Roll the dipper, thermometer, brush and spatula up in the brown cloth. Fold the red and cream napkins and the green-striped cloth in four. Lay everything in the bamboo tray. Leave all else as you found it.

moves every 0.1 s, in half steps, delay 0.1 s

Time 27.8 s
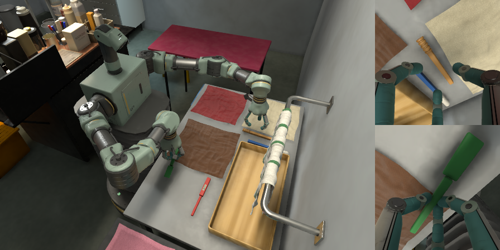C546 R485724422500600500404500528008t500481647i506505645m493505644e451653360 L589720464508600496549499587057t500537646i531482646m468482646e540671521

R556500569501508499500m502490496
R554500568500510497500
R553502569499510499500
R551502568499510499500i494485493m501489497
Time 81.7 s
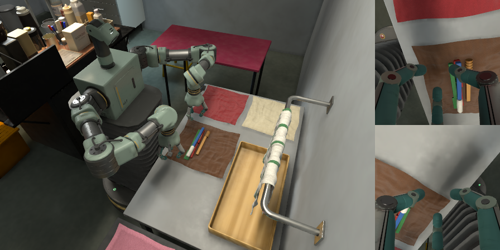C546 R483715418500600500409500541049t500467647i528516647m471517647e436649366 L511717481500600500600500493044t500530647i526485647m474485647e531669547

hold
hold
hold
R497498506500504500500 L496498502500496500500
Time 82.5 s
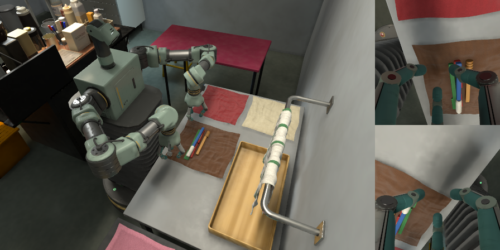C546 R484715419500600500411500546049t500467647i528516647m471517647e437650366 L511717480500600500600500497044t500530647i526485647m474485647e531669547

R494504538500538500500 L477506503500474500500
R494508541500544500500 L475510503500470500500
R494510541500546500500t500501500i499500500m501500500 L475512503500470500500i501500500
R493514540500546500500 L476516505500470500500
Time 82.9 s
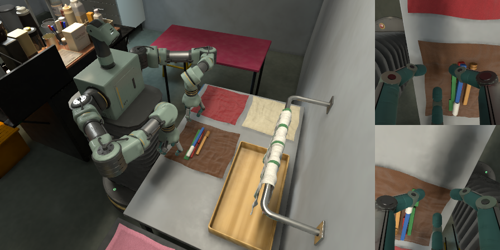C546 R483716425500600500423500564049t500467647i528516647m471516647e441651368 L507718481500600500599500511044t500530647i526485647m474485647e531671546

R493516540500544500500 L476516505500470500500
R494518538500544500500 L479520505500468500500
R493522540500544500500i500499500m501500500 L477522503500468500500
R492524537500546500500 L480524503500470500500
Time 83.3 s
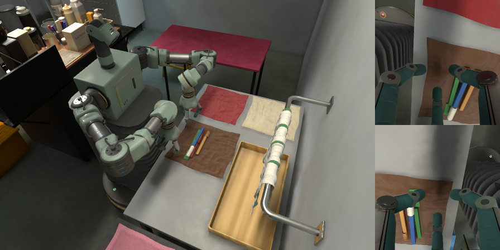C546 R482719431500600500441500581048t500468647i527516647m472516647e446655371 L504721481500600500596500528045t500530647i526485647m474485647e531675545

R492526537500546500500 L480526503500470500500
R491526536500546500500 L482526502500470500500
R491530536500544500500 L482528502500472500500
R491534536500542500500 L483532500500474500500
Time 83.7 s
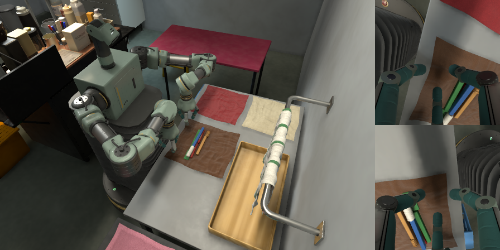C546 R481724437500600500463500593047t500468647i528516647m473516647e450660373 L501726482500600500590500544045t500530647i526485647m474485647e530680544

R491540533500538500500 L484536502500478500500
R492544528500532500500 L486538503500482500500
R494546524500524500500 L489536503500486500500
R493542519500518500500 L490530502499490499500
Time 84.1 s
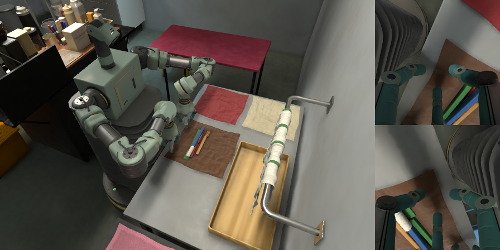C546 R480730442500600500483500599047t500468647i528516647m473516647e455666376 L499732482500600500584500554045t500530647i526485647m474485647e529686543

R495532514500514500500 L493522502
R496520507 L494514500500496500500
hold
hold
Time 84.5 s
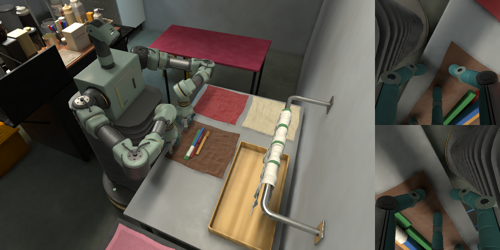C546 R479736444499600500491500600047t500468647i528516647m473516647e456672378 L498736482500600500582500557045t500530647i526485647m474485647e528690544

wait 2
R499498501 L499498501
R499500501 L499500501
R499502501 L499502501
R499504501 L499504501
R499506501 L500504500
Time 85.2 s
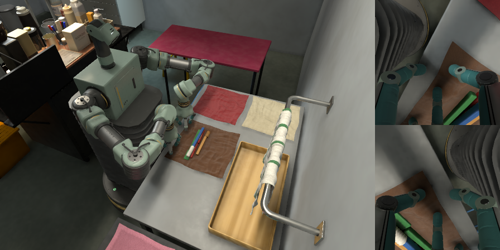C546 R479736444500600500491500600047t500468647i528516647m473516647e456672378 L498736482500600500582500558045t500530647i526485647m474485647e528690544

R499506501 L500504500
R497506500 L499504501
R497506500 L499506501
R497506500 L497506500
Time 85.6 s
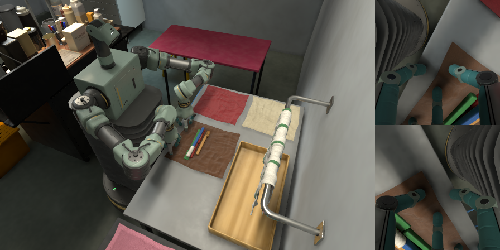C546 R480737444500600500491500600047t500468647i528516647m473516647e456673378 L498737482500600500582500558044t500530647i526485647m474485647e528691544

R497506500500500500500 Lt500501500m499500500
Rt500501500
L499504501i500499500
Ri499500500m499500500
L499504501
Lm499500501
Ri499500500 Li500499500
Rt500503500i497499500m502498500 Lt500498500i498500500m501501501
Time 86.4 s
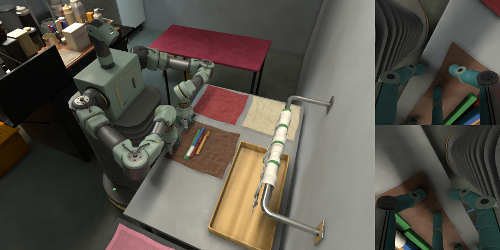C546 R479737444500600500491500600047t500469647i527516647m473516646e456673378 L498737482500600500582500558045t500530646i527485646m474485646e528691544

R497504500t500507498i491495497m508495498 Lt500494498i492504497m507504498
Rt500515495i481489492m518489493 Lt500487496i484509494m515509494
R497502500t500519492i476486488m524486488 L497502503t500484494i481512491m520512491
Rt500516493m521487489 Lt500486495i483510492m519512491
R499498501t500508498i492495497m509495496 L496498502t500507504i509495505m492495505
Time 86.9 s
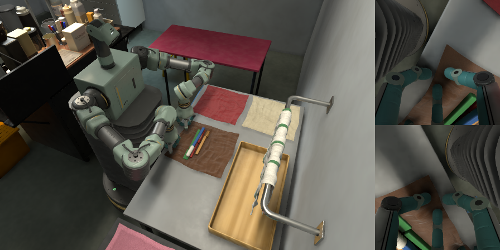C546 R479738444500600500491500600015t500482642i512507640m487508641e456674378 L498738482500600500582500558018t500519643i514492642m486491642e528691544

R499500501t500487507i513508509m487508509 L497500500t500511506i512493508m488493508
R499504501t500486507i515510509m486509509 L497504500t500510505
R499506501t500491505i511507507m490507507 Li504497502m496498502
R499508499i505503503m495503503 Lt500499500i496502499m503502499
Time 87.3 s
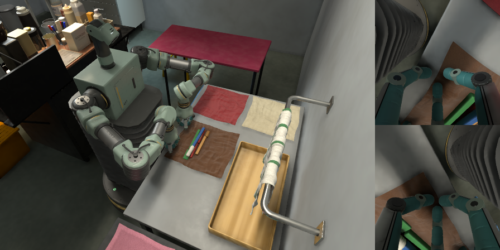C546 R479738444500600500491500600016t500483643i514508644m486508643e456674378 L498738482500600500582500558024t500520645i518490645m484491645e528691544

R499508499t500482505i500500501m499501501 Lt500495499i491505497m508504497
R499506499t500484501i470483492m529484493 L500504500t500494498i489506496m510505496
Rt500491499i464479486m535480487 L500502500500500500500t500493498i489506495m511506495
R499504499t500498498i465480483m534481484 L500502500t500490496i486508492m513508492
